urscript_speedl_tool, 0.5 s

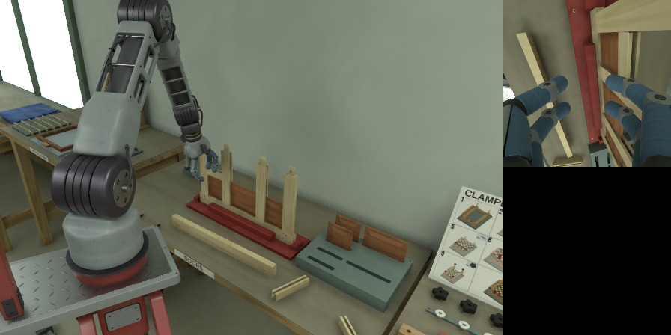R -168 648 1231, 18 97 16, 69 -24 69, 43, tips 19 -30 146, 18 30 146, -18 30 147, -18 -30 147. Base. Camera 872, 0 45 89, 100 -1 0

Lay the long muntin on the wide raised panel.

speedl(in_tool([-0.231, -0.041, 0.061, 0.09, -0.17, 0.79]), a=5)
rq_move(167)
set_thumb([0.000, 0.000, 0.000])
set_index([0.000, 0.000, 0.000])
set_middle([0.000, 0.000, 0.000])
set_ring([0.000, 0.000, 0.000])
set_base([0.000, 0.000, 0.000])
